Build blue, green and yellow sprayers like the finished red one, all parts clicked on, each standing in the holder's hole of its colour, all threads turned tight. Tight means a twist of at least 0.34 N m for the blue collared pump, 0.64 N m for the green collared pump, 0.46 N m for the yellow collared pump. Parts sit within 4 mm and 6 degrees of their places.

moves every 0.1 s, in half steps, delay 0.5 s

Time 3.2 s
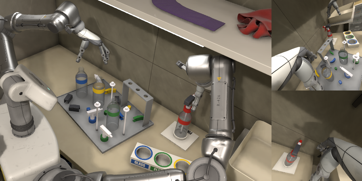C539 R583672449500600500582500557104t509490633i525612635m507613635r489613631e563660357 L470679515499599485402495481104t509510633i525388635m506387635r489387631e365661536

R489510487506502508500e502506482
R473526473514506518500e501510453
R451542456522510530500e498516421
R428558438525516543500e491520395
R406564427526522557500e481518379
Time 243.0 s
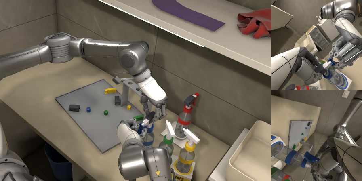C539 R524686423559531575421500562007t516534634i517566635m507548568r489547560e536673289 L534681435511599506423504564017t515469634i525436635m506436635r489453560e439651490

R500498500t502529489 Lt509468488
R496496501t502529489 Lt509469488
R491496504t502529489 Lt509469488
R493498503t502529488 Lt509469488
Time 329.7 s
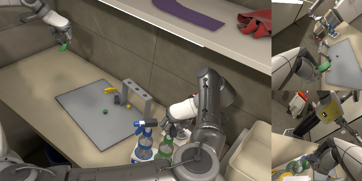C539 R553687425492596525402497480017t516533634i526566635m507566635r489547560e546634342 L439666527519596521406512531007t516466634i517434636m507452568r489453560e326628498

Rt501530488 Lt501477492
Rt501530488 Lt501477492
R499502496t502532487i497483494m499485493 Lt501477492
R499512496t502533486i497483493m499484492 Lt501477492
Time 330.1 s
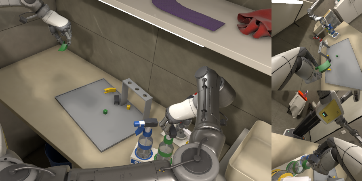C539 R553687425492596525402498480017t516533634i526566635m507566635r489547560e546634342 L439666527519596521406512531007t516466634i517434636m507452568r489453560e326628498

R499518496t502533486 Lt501477492
R499522496498500500500t502533486 Lt501477492
R500528498498500501500t502533486 Lt501477492
R500532498t504534486 Lt502477492
R500534498498500501500t504534486 Lt502477492
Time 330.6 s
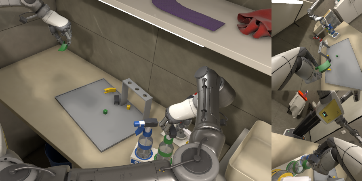C539 R553687425493596525402498480017t516533634i526566635m507566635r489547560e546634342 L438666527519596521406512531007t516466634i517434636m507452568r489453560e326628498

Rt504534486m500486494 Lt502477492
R502530499t504535486 Lt502477492
R502522499t504535486e498504508 Lt502477492
R502512499500500502500t504535486 Lt502477492
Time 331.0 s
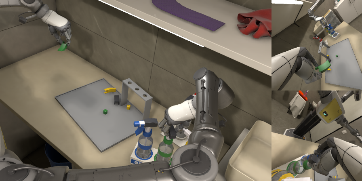C539 R552688424493597525402498480017t516532634i525565635m506565634r489547560e546635342 L438666527520596521406513531007t516466634i517434636m507452568r489453560e326628498

R502504499t504535486 Lt502477492
R500498498500500500500t504535486 Lt502477492
R500492498t504535486 Lt502477492
R499490498t504534486m498485493 Lt502477492
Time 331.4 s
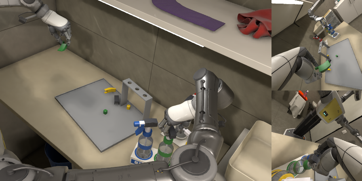C539 R552689424493597525402498480017t516532634i525564634m507565633r489547560e546636342 L438666527520596521406513531007t516466634i517434636m507452568r489453560e327628498

R497488497502500500500t504534486 Lt502477492
R497490495t504534486 Lt502477492
R499494496t504534486 Lt502477492
Rt504534486 Lt502477492
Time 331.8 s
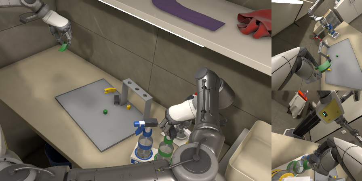C539 R553688425492597525402497480017t516532634i526565635m507565634r489547560e546635342 L439667527519596521406512531007t516466634i517434636m507452568r489453560e326628498

Rt504534486 Lt502477492
Rt504534486 Lt502477492
Rt504534486 Lt502477492
Rt504534486 Lt502477492
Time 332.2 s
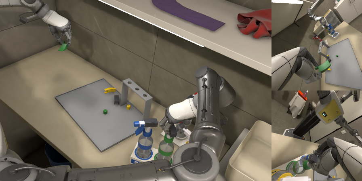C539 R552686425492596525402498480017t516532634i525565635m506565634r489547560e546634342 L438666527519596521406512531007t516466634i517434636m507452568r489453560e326628498

R499494496t503533487m500485493 Lt502477492
R499482496t503532487i497485494 Lt502477492
R499476498t503532488m500486494 Lt502477492
R497484497t503531488 Lt502477492
Rt503531488 Lt502477492
Rt503531488 Lt502477492
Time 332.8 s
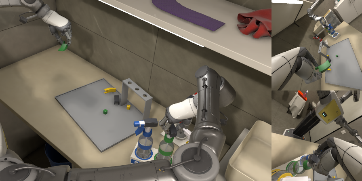C539 R553686425492596525402497480017t516532634i525565635m506565634r489547560e546634342 L439666527519596521406512531007t516466634i517434636m507452568r489453560e326628498

R501498496t502531488 Lt502477492
Rt502531489i499485495 Lt502477492
Rt502530489 Lt502477492
Rt502531489 Lt502477492
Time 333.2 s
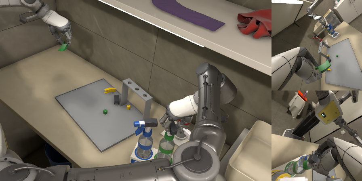C539 R552683425492596525402498480017t516532634i524565635m506565635r489547560e546633342 L438666527519596521406512531007t516466634i517434636m507452568r489453560e326628498

R499496498t502530488 L499498496502502499500t503474490i504526489
R499482498t502531488 L500498492510514494500t504469487i505531486
R499468496t502531488 L502498484517528488500t504468487
R499462496t502530488e496480509 L507500471525542481500t504469487
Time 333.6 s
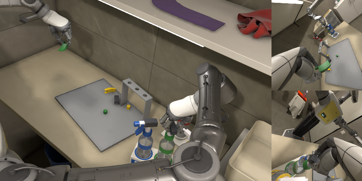C539 R552683425492596525402497480017t516532634i525565635m506566635r489547560e546633342 L439666527519596521406512531007t516466634i517434636m507452568r489453560e326628498

R499462496t502530488e495478511 L513502460530550476500t504469487i506532486
R499458498t502530488 L519504453533554473500t504469487e495538505
R500456500502502500500t502530488 L524504450533554473500t504469487e501554513
R497468512513514499500t502530488 L526506449533556475500t503469487i506532485e510564519
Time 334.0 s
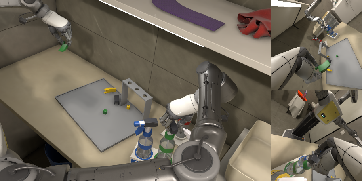C539 R552681425492596525402497480017t516532634i526565635m507566635r489547560e546632342 L439666526524594523408514538007t516466634i517434636m507452568r489453560e325628498

R492484527523530497500t502530488 L527504447533556475500t503469487
R479492538532544493500t502530488 L530502443533556473500t503469487
R464490547540552489500t502530488 L532502442533554473500t504469487
R437484549538552478500t502530489 L532504442533554475500t504469487
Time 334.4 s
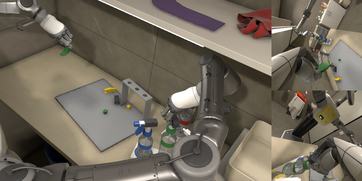C539 R552673425492596526402497480017t516532634i526565635m507566635r489547560e545627342 L443666519549582530431516571006t516465634i517433636m507452568r489453560e323630496

R413476546532546468500t502530489e486450443 L534504442535554475500t504469487
R393470537521528462500t502530489m499485493 L536504443535554475500t504469487
R382468524512512458500t502530489 L538504443533554475500t504469487
R378472513502494455500t502530488 L542502442533556475500t504469487
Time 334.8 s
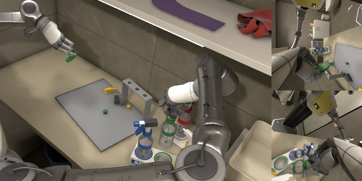C539 R550669433504591542400503504017t516532634i526565635m507566635r489547560e546626334 L451667508574563522467505594006t516465634i517434636m507452568r489453560e325644500

R380476503494480454500t502530488 L545502441532556477500t504469487
R390486497488464454500t502530488e476448566 L547502439532554477500t504469487
R399494495483452457500t502530489 L547502437533554475500t504469487
R417504495479444464500t502530489 L550500436533554475500t504469487
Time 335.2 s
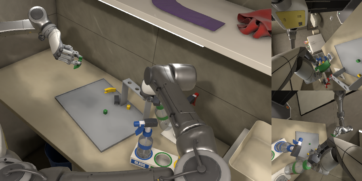C539 R533664442538577552408523533017t516532634i526565635m506566635r489547560e544617323 L459667495590544503505483598006t516465634i517434636m507452568r489453560e335658504

R437512498476440472500t502530489i497485494 L554500436533552475500t504469487
R458520503472440477500t502530489 L552500442527542480500t504469487
R472526508473440483500t502530489 L547500449522532485500t504469487
R483522510476452490500t502531488i497485494m500486493 L536498461512518493500t503469487
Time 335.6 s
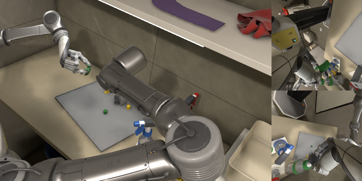C539 R510660444552564556417554515017t516532634i526565635m506566635r489547560e539604333 L469667481592530474537457582006t516465634i517434636m507452568r489453560e352667509

R492516508483466494500t502531488e493506539 L524498469t503469487
R495508503491482496500t502531488 L510496482t503469487
Rt502531488 L502498492t503469487
Rt502531488 L499498496t503469487
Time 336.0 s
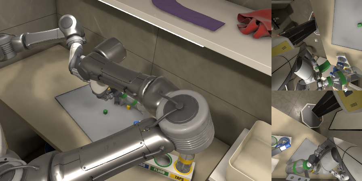C539 R497663445539566565434569470017t515532634i526565635m506565635r489547560e535599346 L479668468583523448552434554006t516465634i517434636m507452568r489453560e373671511

Rt502531488 Lt503469487
Rt502531488 Lt503469487
Rt502531488 Lt503469487
Rt502531488 Lt503469487
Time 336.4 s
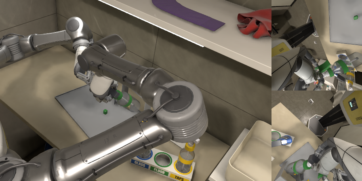C539 R495667447527572564445566449017t515532634i526565635m507565635r489547560e534600354 L484668463580523445554432549006t516465634i517434636m507452568r489453560e381670511

Rt502531488 Lt503469487
Rt502531488 L497500493498498500500t503469487
Rt502531488 L498504491496498501500t503469487
Rt502531488 L498504491496498501500t503469487
Rt502531488 Lt503469487
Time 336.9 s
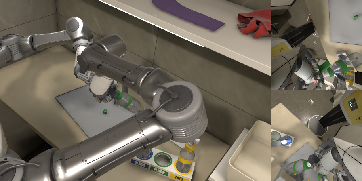C539 R495667447527572564445567449017t515532634i526565635m507565635r489547560e533600354 L484668463580523445554432550006t516465634i517434636m507452568r489453560e381671511

Rt502531488 Lt503469487
Rt502531488 Lt503469487
Rt502531488 Lt503469487
Rt502531488 Lt503469487
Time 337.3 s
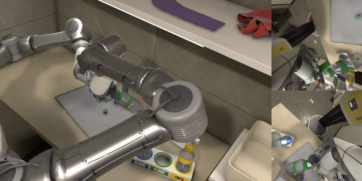C539 R495667447527572564445567449017t515532634i526565635m507565635r489547560e533600354 L484668462581522445553433551006t516465634i517434636m507452568r489453560e381671510

Rt502531488 Lt503469487
Rt502531488 L500500492493490494500t503469487
Rt502531488 L502506484485478486500t503469487
Rt502531488 L502508482483474484500t503469487
Rt502531488 L502504484485478484500t503469487
Rt502531488 L503502486490486489500t503469487
Rt502531488 L508502485t503469487
Rt502531488 L509498490t503469487
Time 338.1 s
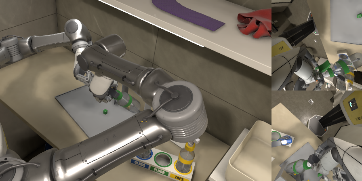C539 R495667447527572564445567449017t515532634i526565635m507565635r489547560e533600354 L484669462583520447551433555006t516465634i517434636m507452568r489453560e379673510

Rt502531488 L505496495t503469487
Rt502531488 L502494499t503469487
Rt502531488 L502494500t503469487
Rt502531488 L504494499505508505500t503470487
